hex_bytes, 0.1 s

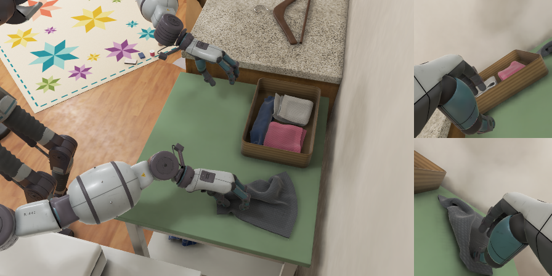R 73 1045 645, 44 89 -9, 87 -45 -21, 35, tips 21 31 153, 30 86 155, 6 86 155. L 47 954 1087, 41 90 -15, -85 44 30, 60, tips 21 -18 153, 30 -98 154, 6 -98 154. Camera 1079, 0 76 65, 100 1 0

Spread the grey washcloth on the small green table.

84C77B7C4800800800A978008008008008008008008008008008008008008008007F6800800800800800800800800800
